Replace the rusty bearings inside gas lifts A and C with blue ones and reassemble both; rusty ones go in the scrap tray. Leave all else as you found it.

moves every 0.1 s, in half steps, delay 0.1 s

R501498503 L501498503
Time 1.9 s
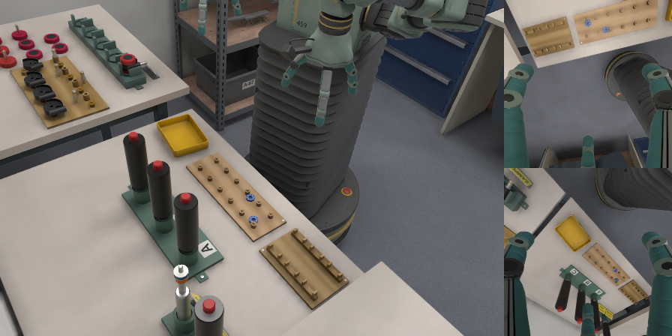C544 R480623514500600500582500442142t500418647i571541647m429541647e447583573 L544626437500600500418500558142t500582647i571459647m429459647e609583460

B503502500
B510506500
B520511500
B530516500
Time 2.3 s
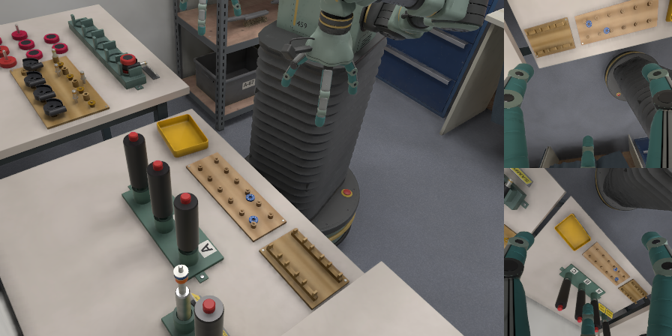C544 R479622512500600500582500442142t500418647i571541647m429541647e447583571 L543626435500600500418500558142t500582647i571459647m429459647e609583458

B538521500
B544525499
B547527499
B549527500
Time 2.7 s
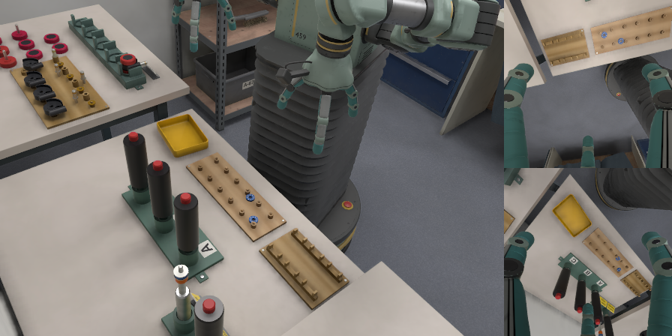C544 R477623491500600500581500442142t500418647i571541647m429541647e445583553 L541627414500600500418500558142t500582647i571459647m429459647e606583440

B548526500
B545525500
B540522499
B533518499
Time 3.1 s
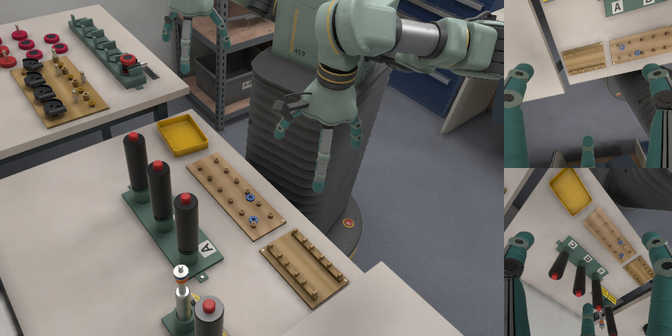C544 R474623468500600501581500442142t500418647i571541647m429541647e442583530 L538627391500600500418500558142t500582647i571459647m429459647e604583417

B524514500
B514509500
hold
hold
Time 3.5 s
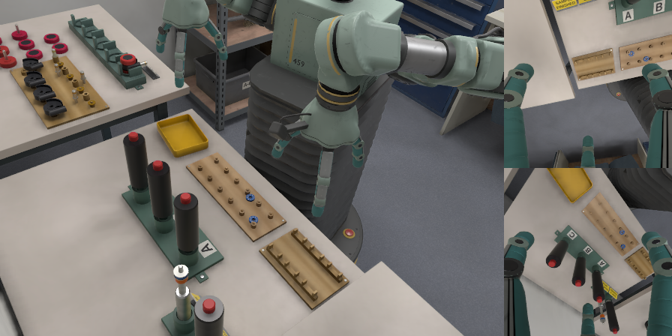C544 R474623457500600501581500442142t500418647i571541647m429541647e441582518 L537627380500600501419500558142t500582647i571459647m429459647e603583404

hold
hold
hold
hold
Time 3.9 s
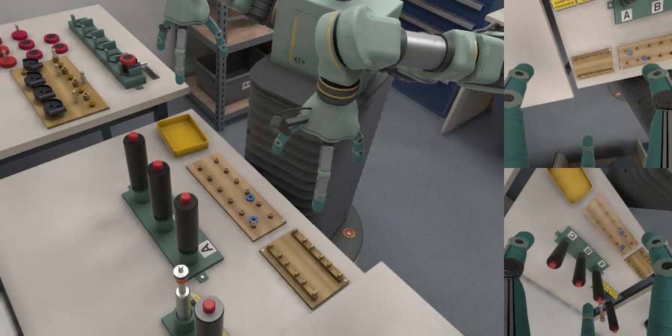C544 R473622459500600500581500442142t500418647i571541647m429541647e441583518 L537626382500600500419500558142t500582647i571459647m429459647e603583404

hold
hold
hold
hold
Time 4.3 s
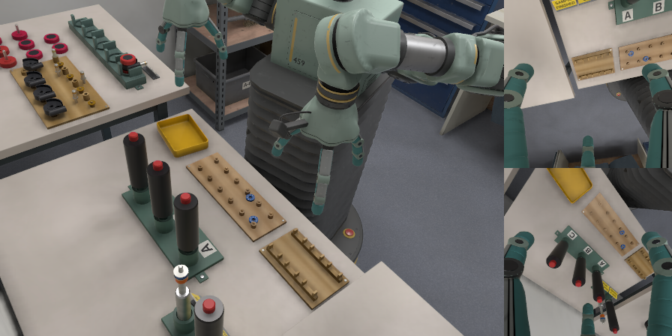C544 R473623458500600500581500442142t500418647i571541647m429541647e441583517 L537627381500600500419500558142t500582647i571459647m429459647e602583404

hold
hold
hold
L498502504499504502500
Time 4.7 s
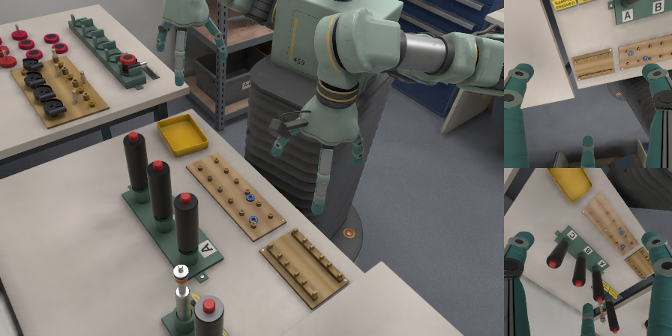C544 R473623458500600500581500442142t500418647i571541647m429541647e441583517 L537627381500600500419500558142t500582647i571459647m429459647e602583404

L494506504501508503500
L489512504500514504500
L485518504501518507500e494512493
L480526506500524509500e495516491
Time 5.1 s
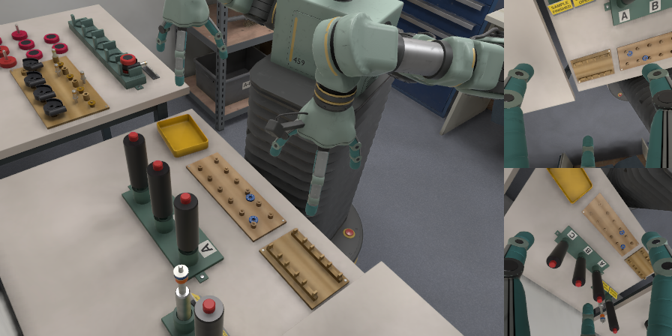C544 R473623458500600500581500442142t500418647i571541647m429541647e441583517 L536628381498600501422498563142t500582647i571459647m429459647e602584403

L474532508501528512500e495520491
L469536510502532514500e494526489
L463540514502536519500e497528488
L456542519501540521500e498532486
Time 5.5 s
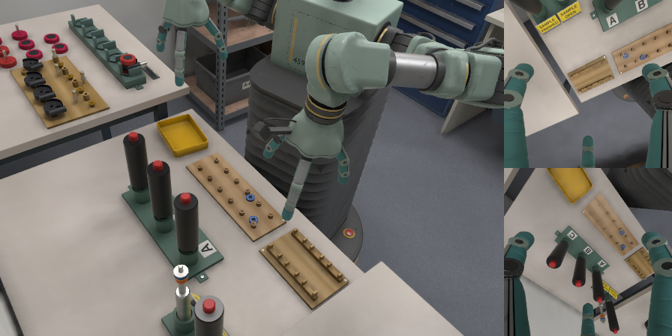C544 R473623458500600500581500442142t500418647i571541647m429541647e441583517 L530635383491600503436492576142t500582647i571459647m429459647e602587402

L452546526502542525500e499536484
L448546531502544529500e499538484
L443546537505544533500e500542485
L440546543505544537500e500544485
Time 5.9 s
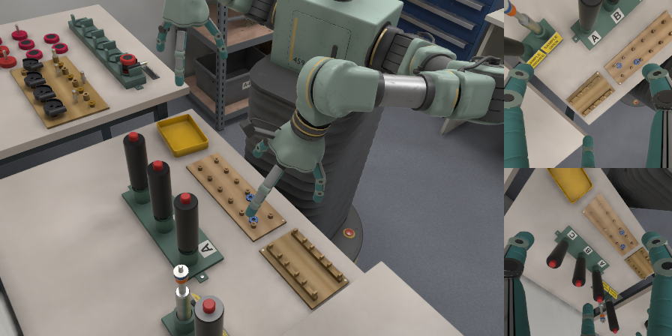C544 R473623458500600500581500442142t500418647i571541647m429541647e441583517 L520644388476597509462482591142t500582647i571459647m429459647e603593399

L439542551505544542500e503548484
L439536555503542546500e505550485
L438528562504540548500e502552486
L440520563504534553500e506552487
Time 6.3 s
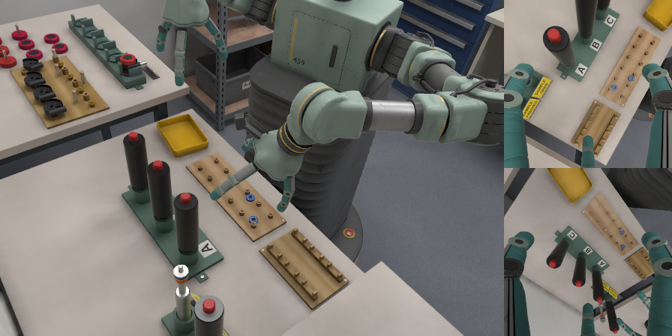C544 R473623458500600500581500442142t500418647i571541647m429541647e441582517 L508652398456587522495473596142t500582647i571459647m429459647e604601396

L442512563505530555500e508554488
L446504563504524557500e511554490
L450496561504518557500e509558491
L456488552504512557500e512560492
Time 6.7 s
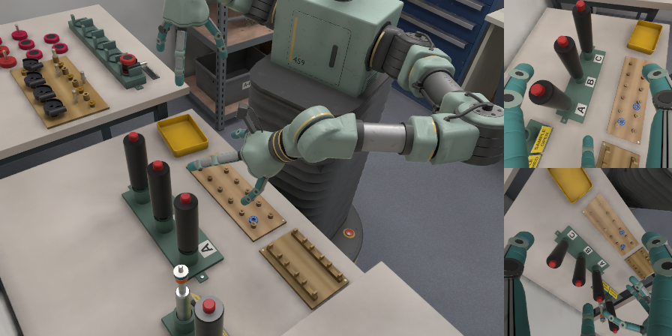C544 R473623458500600500581500442142t500418647i571541647m429541647e441583517 L497654410434566535523473593142t500582647i571459647m429459647e606610394

L462482544504504557500e511560494
L468480536503498554500e511558496
L475476526502492554500e514560498
L482476516501486549500e516556499
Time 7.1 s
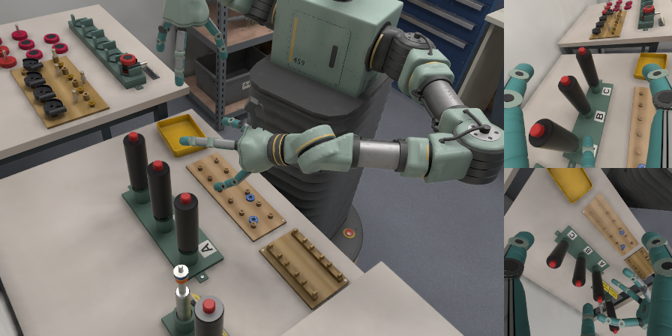C544 R473623458500600500581500442142t500418647i571541647m429541647e441583517 L489650418416538539534480592142t500582647i571459647m429459647e608620393

L490478507501480545500e517556501
L497482497499474539500
L503484488499470535500
L508492482500468529500e517554506
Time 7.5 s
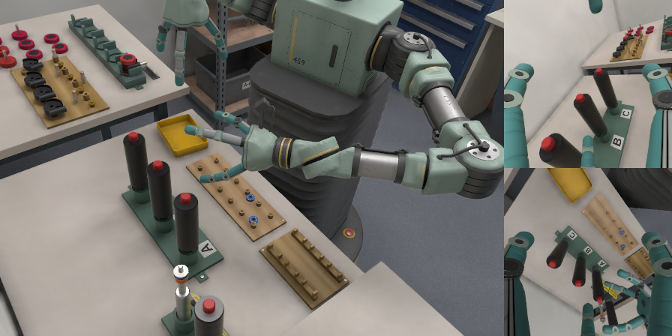C544 R473623458500600500581500442142t500418647i571541647m429541647e441583517 L487646418404512527525488596142t500582647i571459647m429459647e612629393

L514498475498466523500e519554507
L518504471496466518500e516550508
L522508471496466514500e516542508
L526514472496466509500e516536508
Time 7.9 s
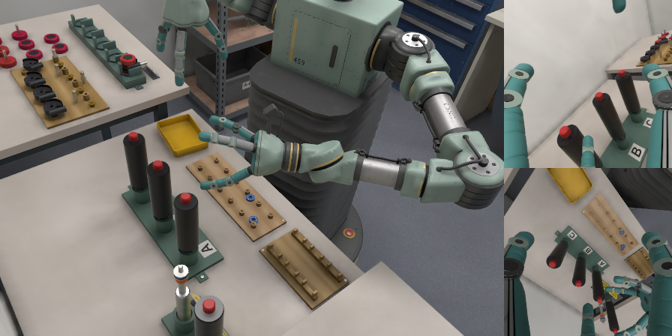C544 R473623458500600500581500442142t500418647i571541647m429541647e441583517 L489646412400498505506492600142t500582647i571459647m429459647e616638394

L528516473496468505500e514534509
L530518474496470500500e514530509
L531520477496472498500e514528509
L529520480495474496500e512524508
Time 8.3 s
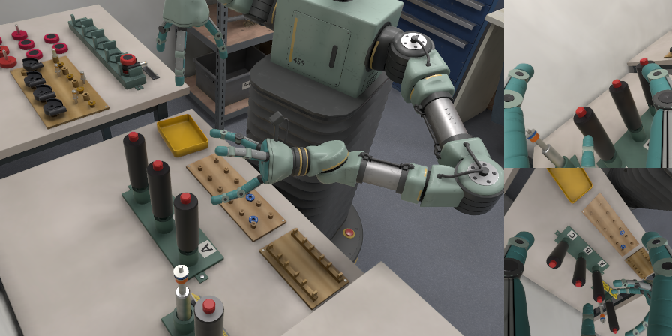C544 R473623458500600500581500442142t500418647i571541647m429541647e441583517 L494650406401496485485494599142t500582647i571459647m429459647e619644396

L528520482495476496500
L525520485495480496500
L523516489496484494500
L519512493498486495500
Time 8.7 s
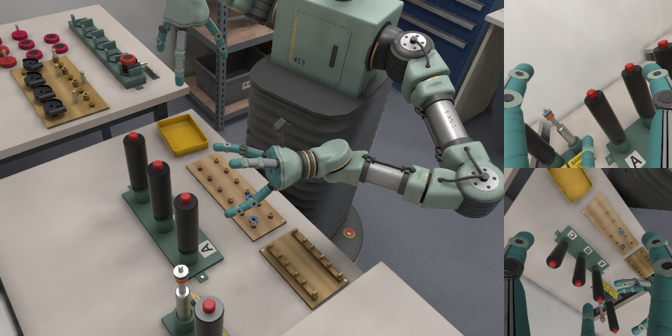C544 R473623458500600500581500442142t500418647i571541647m429541647e441583517 L499654402404498471471498596142t500582647i571459647m429459647e622647397

L515508496497490497500e503512503
L510506498499494497500e503512503
L505502498
hold
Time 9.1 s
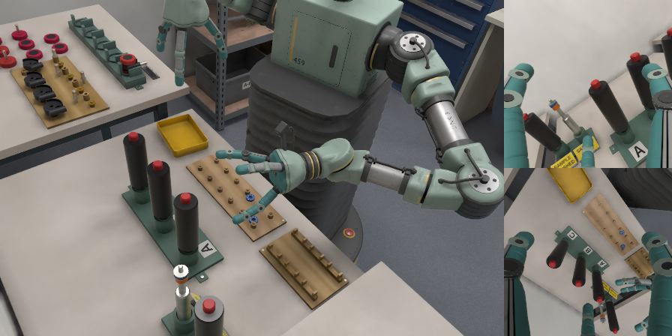C544 R473623458500600500581500442142t500418647i571541647m429541647e441583517 L502656400406500465465500594142t500582647i571459647m429459647e623649398

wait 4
L500494504
hold
hold
hold
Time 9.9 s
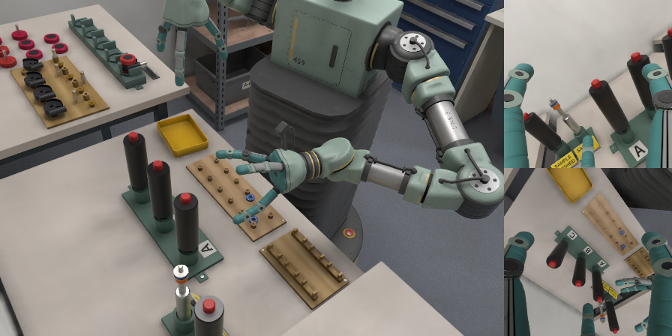C544 R473623458500600500581500442142t500418647i571541647m429541647e441583517 L502656401406500465465500594142t500582647i571459647m429459647e623649398

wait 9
R503506484500504500500t500503500i497498500m503499500 L501520503t500497500i497502500m503502500e495508502
R505514460500508500500t500512500i490494500m510494500 L502546501t500488500i490506500m510506500e494516504
R508526431500512500500i490494500m510494500 L502580501t500488500i490506500m510506500e495538511
R510532412500516500500t500510499i491495499m509495499 L503598499t500490500i490505500m510505500e496556518
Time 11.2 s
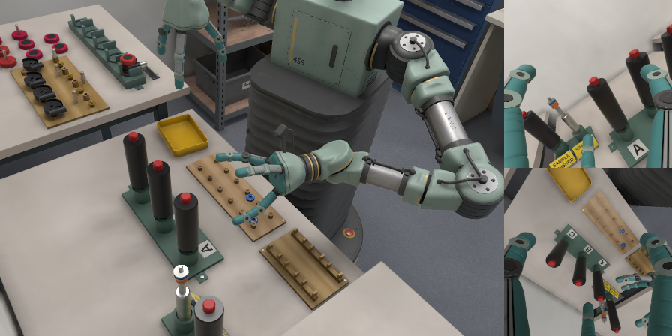C544 R474624455500600500580500440139t500422647i567538647m433539647e442583514 L502660401406500465465500594139t500578647i567461647m433461647e623650398

R511538399500518500500t500507499i491495499m509495499 L502592501t500493500i491505500m509505500
R512540398499520502500t500506500i490495500m510494500 L502570501t500494500i490506500m510506500
R510540397497520501500t500505500i489494500m510494500 L501536503t500495500i492505500m508505500
R510538397497520501500t500506500i489494500m511494500 Lt500494500i497502500m503502500
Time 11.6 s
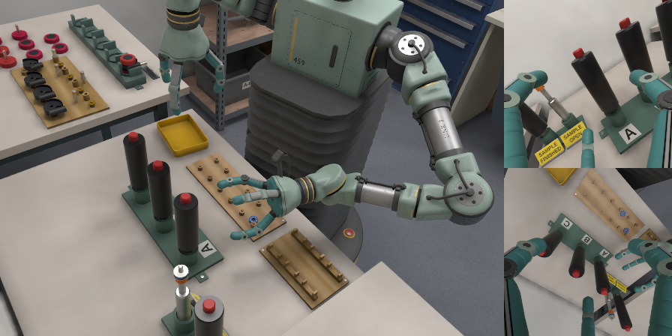C544 R475631437500600501573501431112t500435646i554531646m446532646e448587500 L502676400406500465465500594112t500565647i555468647m445468647e623660401

R510538397498520499500t500507500i490494500m510494500 Lt500493500i498501500m502501500
R510540397497520501500t500508500i490494499m510494500 Lt500496501i489506500m511506500
R510540397497520501500t500509500i490494495m510494495 Lt500501500i499501500m501501500
R511540401497518501500t500509500i490494492m510494492 Lt500499500i496502500m504502500
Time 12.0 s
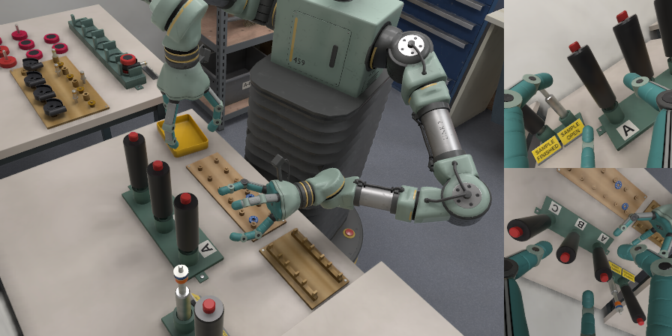C544 R477639416500600501563500422088t500442646i542525646m458525647e459592483 L502678400406500465465500594098t500558647i549472647m451472647e623661402

R508536420497516501500t500509500i488493487m511494487 Li504498500m496498500
R506534439497512501500t500511497i489494490m511494490 Lt500498499
R504532453498510499500t500512493i490494494m510494494
R504532462500508500500t500512489i497498498m503498498
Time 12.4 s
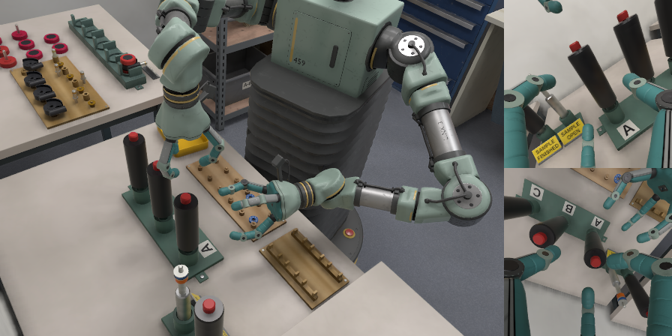C544 R478646400500600500554500416058t500454646i528516634m472517635e475599470 L502678400406500465465499594096t500557647i548472647m452472647e623661402

R504538473t500512489i497498499m504498499
R504536486t500510493i498499500
R501524498497502501500t500508497
Rt500502501i498499499m502499499
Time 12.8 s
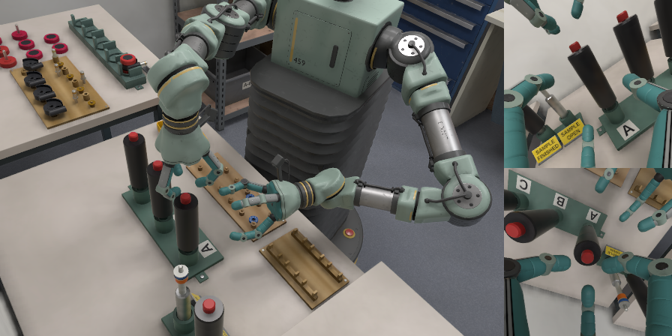C544 R479654393500600501551501414040t500470634i523513632m477514633e491607461 L502678400406500465465499594097t500557646i549472647m451472647e623661402

Rt500500501i491495495m509494495
Rt500496500i500499500m500499500
Rt500503498i502501501
hold
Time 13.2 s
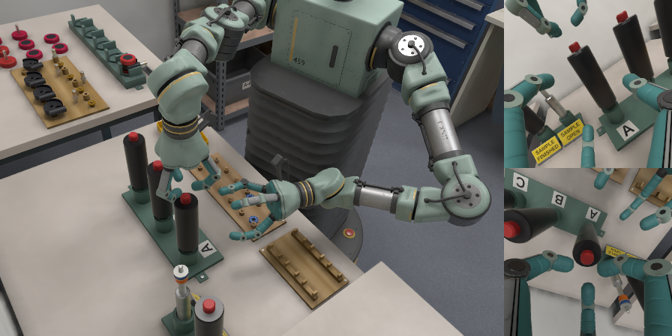C544 R478655392500600500551500414030t500472634i517510630m482510630e490607461 L502678400406500465465500594098t500557646i549472647m451472647e623661402

Rt500504499m498502501
R500500509 L499498502
Re491500500 Le495498502
Re481492502 L499500502e496494505
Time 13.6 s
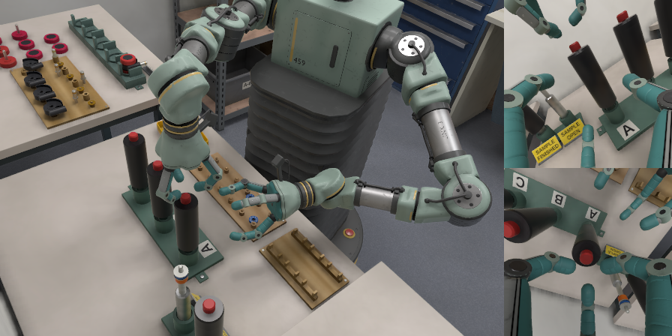C544 R478655392500600500551500414034t500475632i522512632m478512632e490607461 L502678400406500465465500594098t500557646i549472647m451472647e623661402

Re476486504 Le495488506
R500500509e477486502 Le494486508
Re479486501 Le495484511
Re482484501 Le494482513
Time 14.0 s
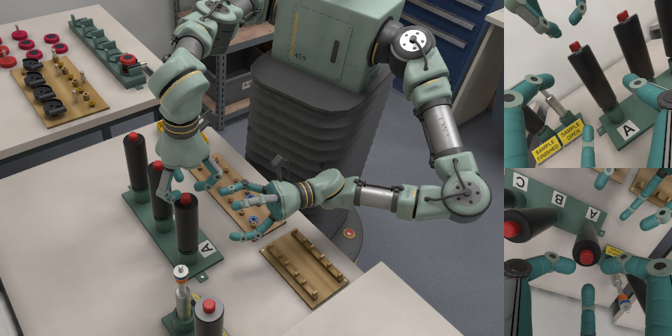C544 R478655392500600500551500414034t500475632i522513632m478513632e485604463 L502679400406500465465500594098t500557646i549472647m451472647e622659403

Re487484499 L500498504e492482512
Re492488498 Le493482510
R501498507e497490497 L500498504e493484510
Re499492497 L499496502e494486508
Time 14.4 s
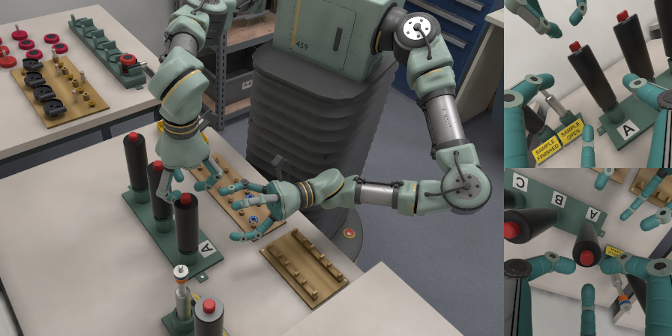C544 R478655392500600500551500414034t500475632i522513632m478513632e481600463 L502679400406500465465500594098t500557646i549472647m451472647e622655405

R499496506 Le495490506
L499496502
hold
R501498507
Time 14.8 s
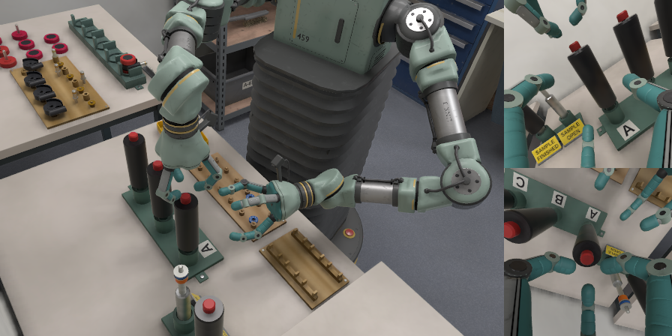C544 R478655392500600500551500414034t500475632i522513632m478513632e480598464 L502679400406500465465500594098t500557646i549472647m451472647e621653406

hold
hold
hold
L479500493
L454504481
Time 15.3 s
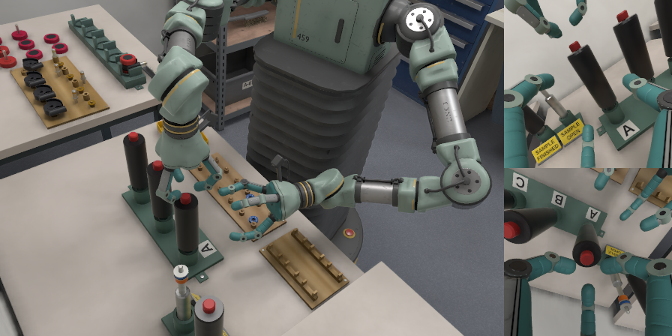C544 R478655392500600500551500414034t500475632i522513632m478513632e480598464 L502679400406500465465500594098t500557646i549472647m451472647e621653406

L423506466
L404506460
L398502459
L402498463
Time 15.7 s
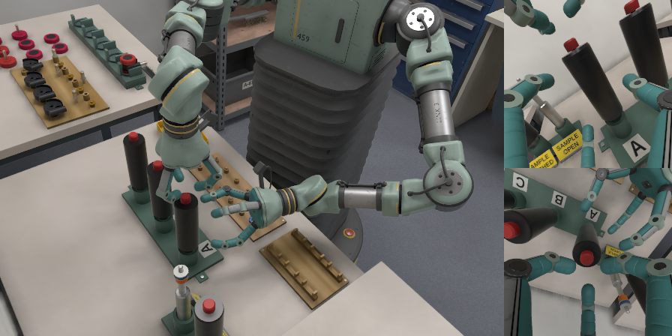C544 R478655392500600500551500414034t500475632i522513632m478513632e480598464 L490680394406500465465500594098t500557646i549472647m451472647e610655405

L413494469
L423496475
L435496483
L450496490
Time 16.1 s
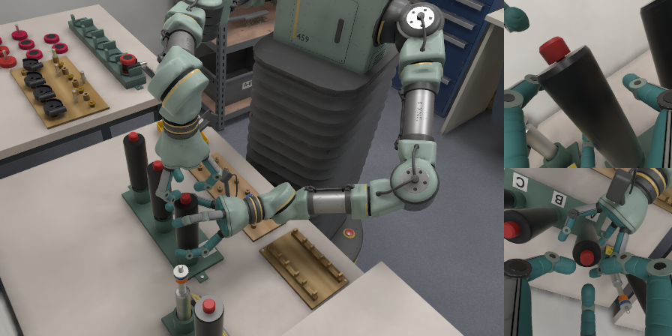C544 R478655392500600500551500414034t500475632i522513632m478513632e480598464 L472680388406500465465500594098t500557646i549472647m451472647e594655406

L471496495
hold
hold
hold
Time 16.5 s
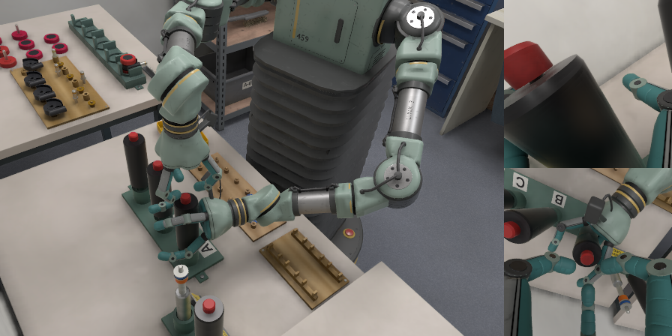C544 R478655392500600500551500414034t500475632i522513632m478513632e480598464 L466680386406500465465500594098t500557646i549472647m451472647e587655407

hold
Lt500488500i492505499m508505499
Lt500479502i485509501m516509501
Lt500484503m514508501
Lt500474496i487507501m513507501
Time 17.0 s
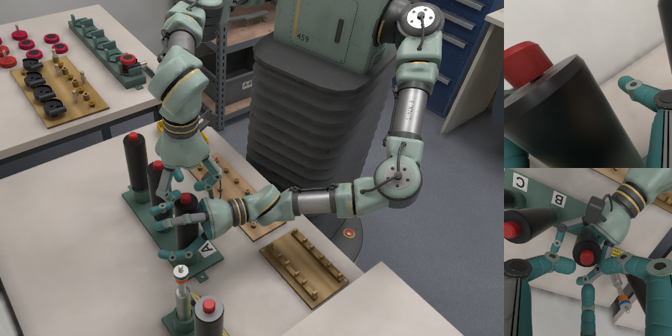C544 R478655392500600500551500414034t500475632i522513632m478513632e479598464 L466680387406500465465500594081t500547647i543476647m457476647e587655407

Lt500468488i487507500m513507500
Lt500469487i487507499m513507499
Lt500476488i487508498m513508498
Lt500481490i492505499m513508497
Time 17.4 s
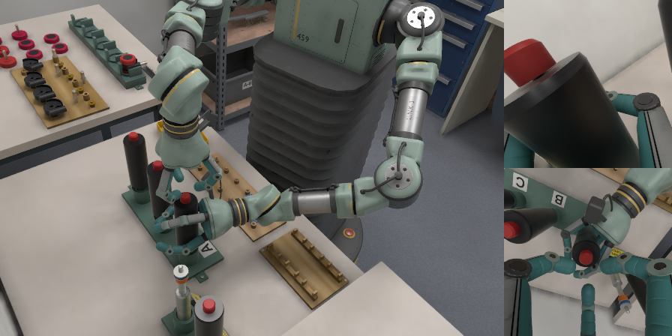C544 R478655392500600500551500414034t500475632i522513632m478513632e480598464 L466680386406500465465500594034t500512639i527484648m473484648e587655407

Lt500483490m513508497
Lt500484491i499500500m512508497
Lt500486494m507505499
Lt500488496m499503501
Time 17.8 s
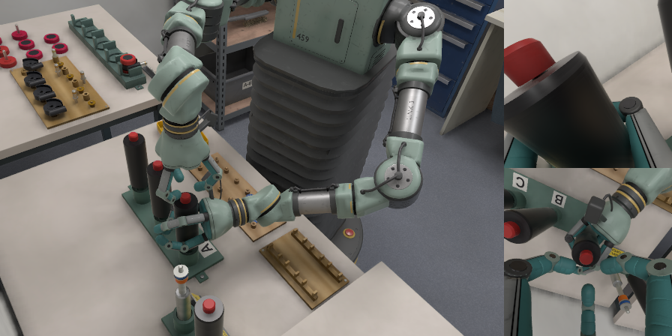C544 R478655392500600500551500414034t500475632i522513632m478513632e480598464 L466681386406500465465500594015t500493629i520488647m486491645e587655407

Lt500487492i500503500m492501502
Lt500482477i500508499m485502501
Lt500481479i500513499m483505500
Li500517498m485509499
